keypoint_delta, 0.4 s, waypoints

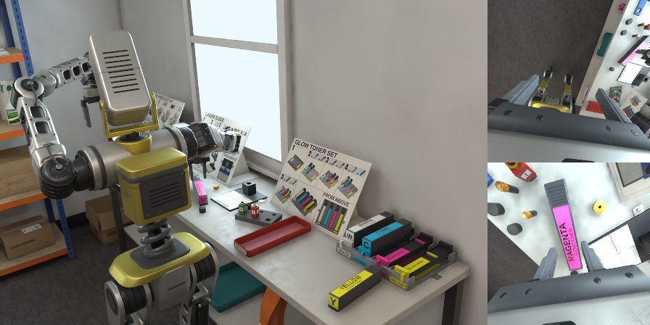R -251 802 1937, 0 100 -1, 97 0 24, 47. L -516 430 1610, 0 100 0, 80 0 59, 110. Base. Camera 901, -2 36 93, 100 6 0

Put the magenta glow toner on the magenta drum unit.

R499570500501499500501500500 L500500500 B500500500
